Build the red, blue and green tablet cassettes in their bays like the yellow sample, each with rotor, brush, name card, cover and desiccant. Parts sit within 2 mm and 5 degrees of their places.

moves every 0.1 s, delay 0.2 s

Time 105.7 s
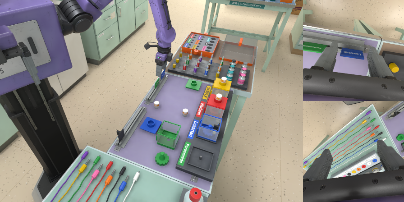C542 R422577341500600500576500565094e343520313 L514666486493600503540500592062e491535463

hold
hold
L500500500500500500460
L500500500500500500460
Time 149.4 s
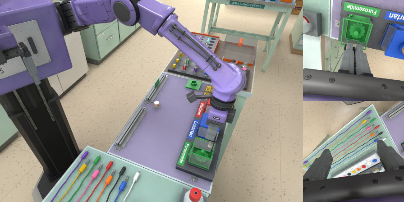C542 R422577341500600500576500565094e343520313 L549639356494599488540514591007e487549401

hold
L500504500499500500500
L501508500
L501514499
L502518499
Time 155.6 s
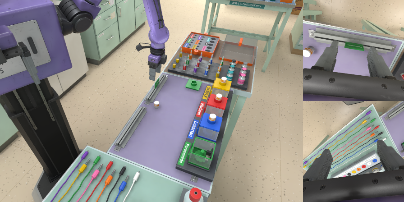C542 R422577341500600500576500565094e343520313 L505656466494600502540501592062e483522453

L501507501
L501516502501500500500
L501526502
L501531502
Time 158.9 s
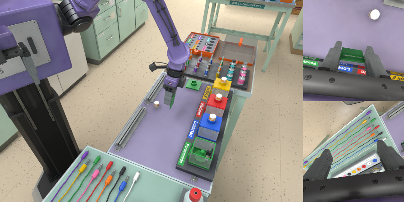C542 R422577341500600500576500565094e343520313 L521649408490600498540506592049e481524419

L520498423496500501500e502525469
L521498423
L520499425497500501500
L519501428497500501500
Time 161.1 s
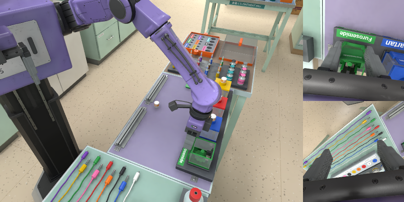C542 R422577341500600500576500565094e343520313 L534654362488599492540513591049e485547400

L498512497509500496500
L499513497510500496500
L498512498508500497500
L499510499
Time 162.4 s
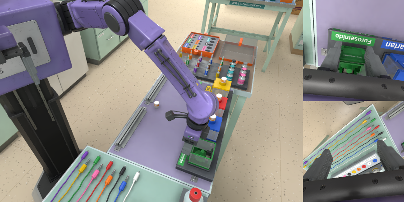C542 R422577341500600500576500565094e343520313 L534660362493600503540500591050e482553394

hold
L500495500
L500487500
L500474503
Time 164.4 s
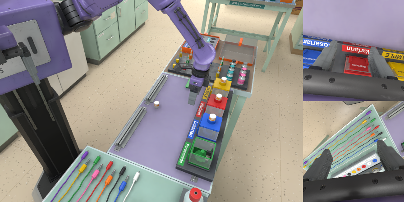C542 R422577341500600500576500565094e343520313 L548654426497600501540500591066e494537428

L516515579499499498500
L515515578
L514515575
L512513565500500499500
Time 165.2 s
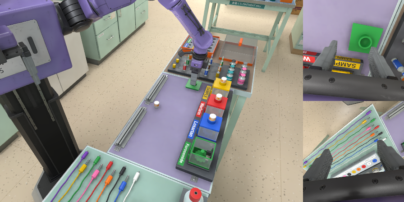C542 R422577341500600500576500565094e343520313 L557663468499600500540501592066e500549453

L500500503500500499500
hold
hold
hold
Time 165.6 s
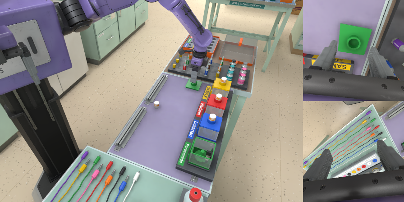C542 R422577341500600500576500565094e343520313 L558663471499600500540500592066e500550455

hold
L500506500500500500480
L500512500
L500520500
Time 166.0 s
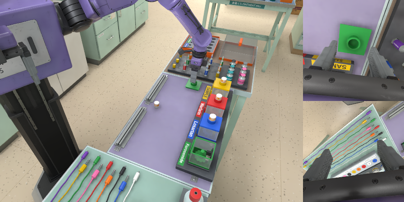C542 R422577341500600500576500565094e343520313 L557663471500600500540500592066e500550455

L501525500
L501524500
L500519500
L500511500
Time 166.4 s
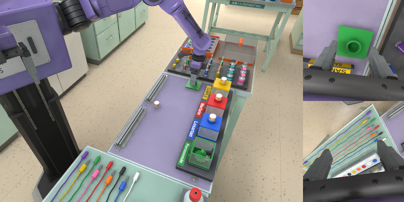C542 R422577341500600500576500565094e343520313 L558670471499600500540501592046e501555455

hold
hold
hold
hold
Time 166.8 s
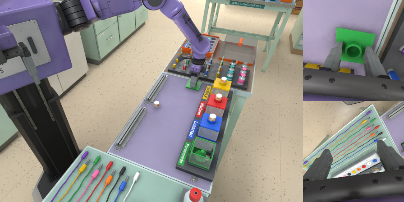C542 R422577341500600500576500565094e343520313 L558673471500600500540500592046e502557456

L500501500501500500460
L500500500501500500460
L500500500501500500468
hold
L500496500
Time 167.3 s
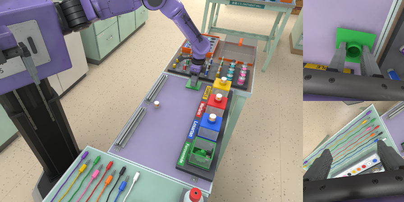C542 R422577341500600500576500565094e343520313 L558673471500600500540500592032e502557455

L500489500
L499476497
L499460493
L498448483
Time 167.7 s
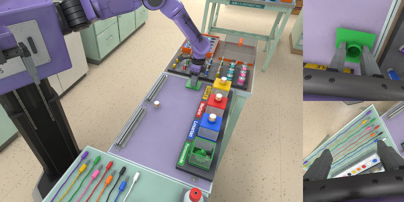C542 R422577341500600500576500565094e343520313 L558671471500600501540500592032e501555455

L496442470
L495446455499500500500
L494455442498500500500
L493466433e485469463
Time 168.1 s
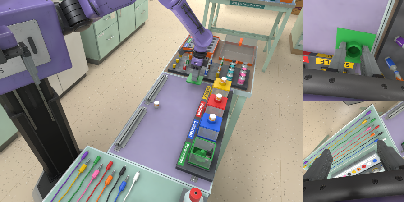C542 R422577341500600500576500565094e343520313 L557657466500600500540499592032e498542450

L493475427497500499500e487477460
L493481424e487482459
L493484422e487486460
L492485422498500500500e487489462
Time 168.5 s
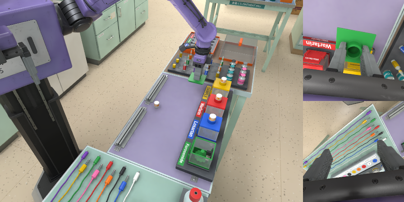C542 R422577341500600500576500565094e343520313 L555647447501600498540501591032e493534439

L492486423498500500500e487491462
L492486423497500499500
L492486423
L492486422
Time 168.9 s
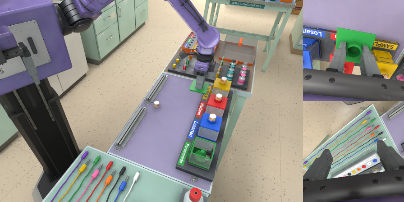C542 R422577341500600500576500565094e343520313 L553642424501600497540502592032e490531427

L492485422498500500500
L492485422498500500500
L492485422497500499500
L492485422
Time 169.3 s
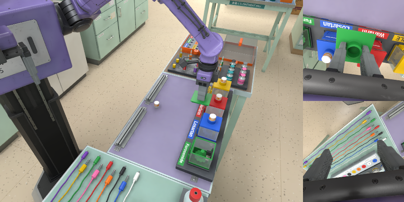C542 R422577341500600500576500565094e343520313 L551638401502600495540504592032e485530417

L492486423497501499500
L493490423
L492498424
L493513432498500500500
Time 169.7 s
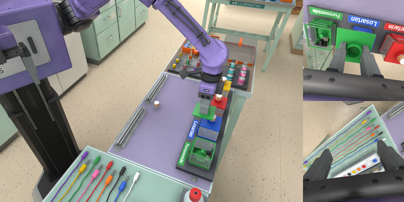C542 R422577341500600500576500565094e343520313 L549634378503600493540505591032e482533407

L494531447
L497541466
L498541482
L500530493499500499500
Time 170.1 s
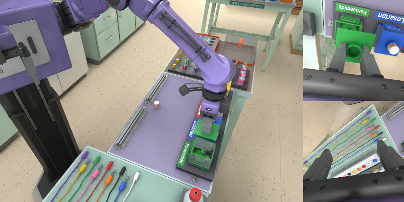C542 R422577341500600500576500565094e343520313 L546638359503600492541507591032e482543399

L500518498
hold
hold
hold
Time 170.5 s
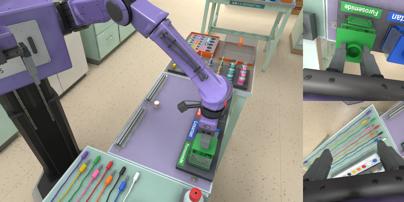C542 R422577341500600500576500565094e343520313 L546647356503600491541507591032e483548397

hold
hold
hold
L500502501
L500504501499500500500
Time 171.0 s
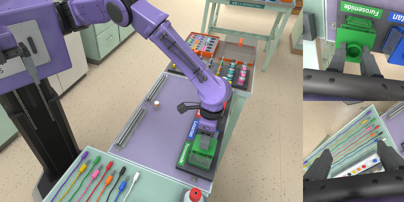C542 R422577341500600500576500565094e343520313 L546647356504599491541507591032e483548397

L500506501
L500506501
L500505502
L499505503
L499504503
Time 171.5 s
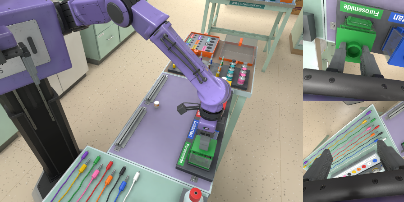C542 R422577341500600500576500565094e343520313 L546649356504599490541508591032e484549398

L499504502501500500500
L500504500504500501500
L500505499507500502500
L500506499508500503500
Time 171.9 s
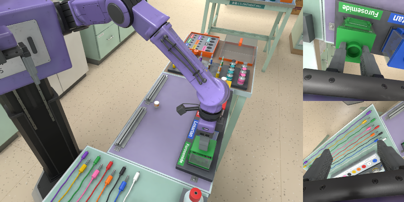C542 R422577341500600500576500565094e343520313 L546650357504599490541508591032e484549398

L500505499508500503500
L500504499
hold
hold
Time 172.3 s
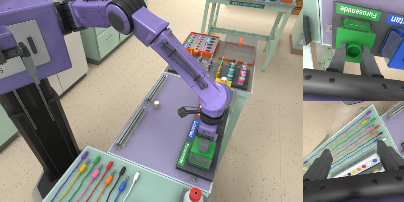C542 R422577341500600500576500565094e343520313 L546652357501600498540502591032e484555396

hold
hold
hold
hold
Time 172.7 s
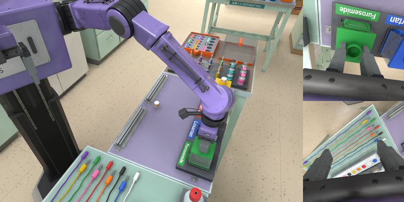C542 R422577341500600500576500565094e343520313 L546652356500600499540501591032e484556395

L500501500500500500510
hold
hold
hold
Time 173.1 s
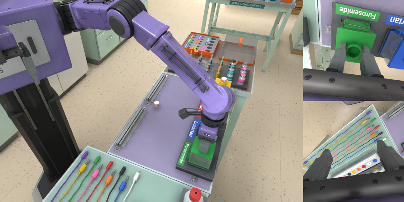C542 R422577341500600500576500565094e343520313 L546652356500600499540501591042e484556395

L500495500
L500487500
L495478509500500500512
L487473524e487459505
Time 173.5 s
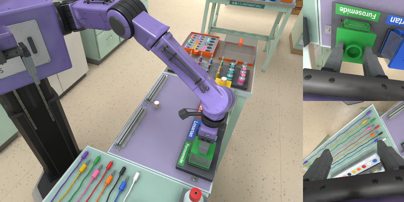C542 R422577341500600500576500565094e343520313 L546652356500600499540501591042e484555395

L477477542
L469488557
L463500567
L461510572
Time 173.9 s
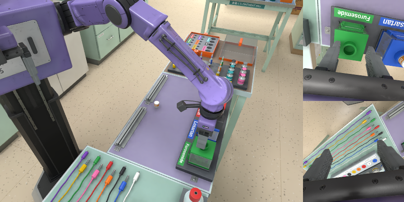C542 R422577341500600500576500565094e343520313 L543645363500600499541501591054e480542398

L460515573
L460517573
L460517573
L459517573
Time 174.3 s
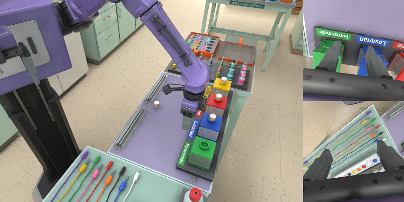C542 R422577341500600500576500565094e343520313 L532647384500600499540501591054e478530405

L459517573
L459517573
L460517571
L462518568
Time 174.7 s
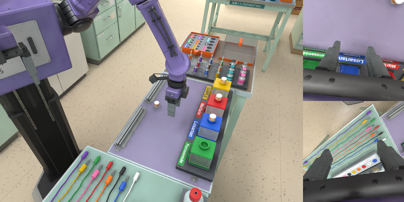C542 R422577341500600500576500565094e343520313 L521652405500600499540501591054e480524416

L467519558
L475519543
L483516528
hold
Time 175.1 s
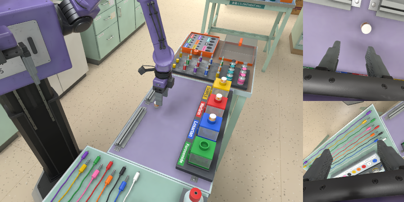C542 R422577341500600500576500565094e343520313 L510658425500600499540501591054e484523429

hold
L498502502501500500500
hold
hold
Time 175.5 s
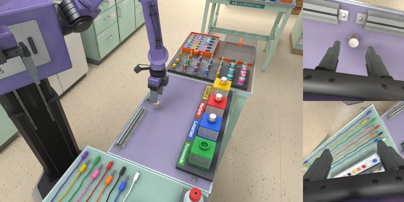C542 R422577341500600500576500565094e343520313 L507661430500600499540501591054e486525432

hold
L501507500500499500484
L501514500
L501523500
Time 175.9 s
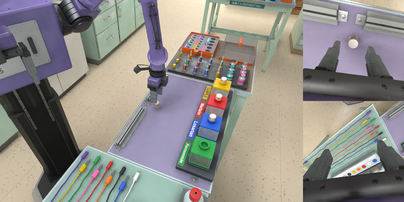C542 R422577341500600500576500565094e343520313 L507661430500600500541500591053e486525431

L501527500
L500526500
L500521500
hold
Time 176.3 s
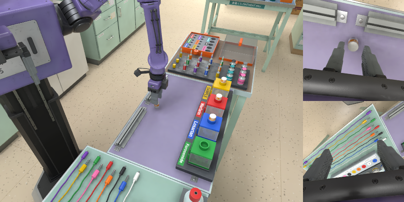C542 R422577341500600500576500565094e343520313 L507667430500600500540500592038e491531431

hold
hold
hold
L500501500500500500462
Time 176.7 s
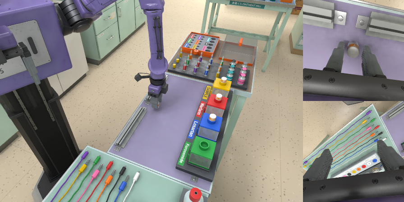C542 R422577341500600500576500565094e343520313 L507672430500600500540500592038e492534431

hold
hold
hold
L500499499
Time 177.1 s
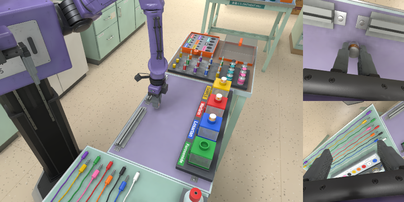C542 R422577341500600500576500565094e343520313 L507672430500600500540500592022e493534431

L501494497
L503488493
L510480482
L517475469
L524473455
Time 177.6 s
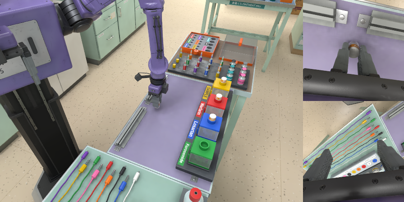C542 R422577341500600500576500565094e343520313 L508669429500600500540500592022e491532430

L529472445e476491455
L532473439e477495454
L533473437e478499457
L533473436
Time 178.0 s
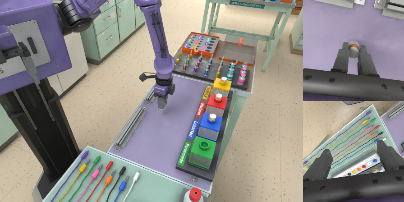C542 R422577341500600500576500565094e343520313 L516661415500600500540500592022e484528418

L533473437
L533473437
L534473437500500500500
L534474437
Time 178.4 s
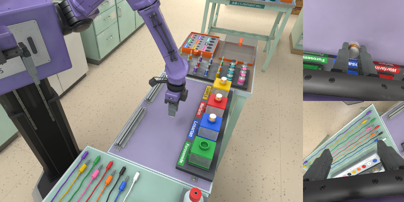C542 R422577341500600500576500565094e343520313 L525653396500600500540500592022e479529408

L534474436
L533474437
L533475437
L532480440
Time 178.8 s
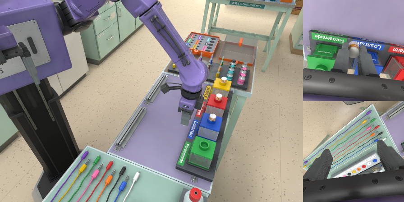C542 R422577341500600500576500565094e343520313 L535646377500600501540500592022e478535401

L530487444
L523498457
L516507472
L508509485
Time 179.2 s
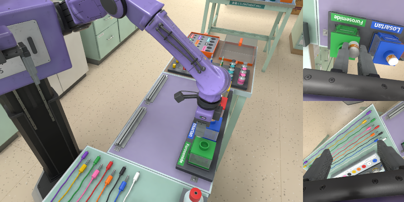C542 R422577341500600500576500565094e343520313 L544641360499600501540500592022e481545397

hold
hold
hold
L500500500
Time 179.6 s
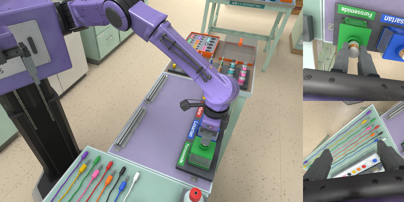C542 R422577341500600500576500565094e343520313 L546643357500600500540500592022e482550396

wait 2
L500501501500500501500
L500503500
L500504500500501502500
L500505500
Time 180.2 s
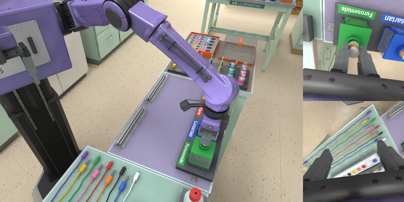C542 R422577341500600500576500565094e343520313 L546643357500600500540500592022e483551396

L500506500
L500507500500500500500
L500508500
L500510500
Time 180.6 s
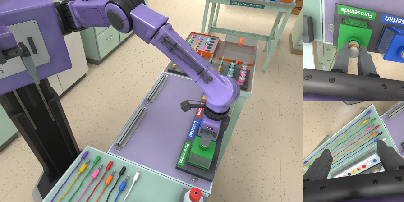C542 R422577341500600500576500565094e343520313 L546645357498600500541501591022e484552396

L499514500
L500517500
L500519500
L500519500
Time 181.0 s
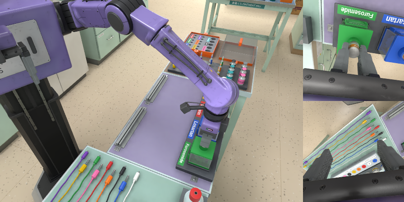C542 R421577341500600500576500565094e343520313 L546646356499600500540501592022e484554396

L500517500
L500513500
L500509501
L500505501
